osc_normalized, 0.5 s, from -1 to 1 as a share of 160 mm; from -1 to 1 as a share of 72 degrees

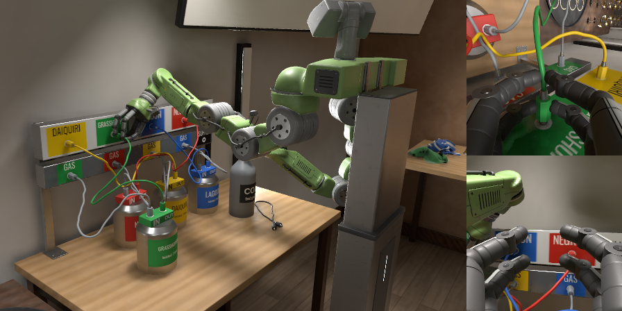R 496 5 443, 93 13 34, 12 -99 5, 33, tips 18 -25 147, 18 25 147, -18 25 146, -18 -25 147. L 693 307 389, 5 71 -70, 3 70 71, 1, tips 18 7 147, 18 -11 147, -18 -13 145, -18 13 145. Base. Camera -501 1256 767, 57 -77 -28, -80 -60 4

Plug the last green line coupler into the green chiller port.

[0.003, 0.000, -0.001, 0.000, 0.000, 0.000, 0.48, 0.000, 0.000, 0.000, 0.000, 0.000, 0.000, 0.000, 0.000, 0.000, 0.000, 0.000, 0.000, 0.013, 0.002, 0.000, 0.000, 0.000, 0.000, 1.00, 0.000, 0.000, 0.000, 0.000, 0.000, 0.000, 0.000, 0.000, 0.000, 0.000, 0.000, 0.000, 0.000, 0.000, 0.000]
